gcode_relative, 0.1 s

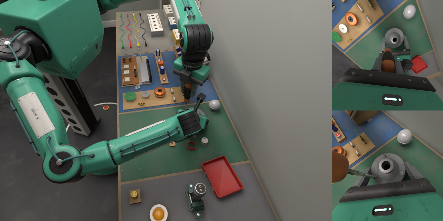R 674 -87 852, 2 70 -71, 100 -3 0, 98. L 637 -103 1011, 0 1 -100, 96 -29 -1, 29. Base. Camera 709 -579 1497, -19 59 -78, 95 32 0

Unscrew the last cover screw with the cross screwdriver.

T1 G91 G1 X0.0 Y0.0 Z0.0 A0.0 B0.0 C0.0 S87.5
T2 G91 G1 X-0.3 Y0.3 Z0.4 A0.0 B0.1 C-11.3 S0.0
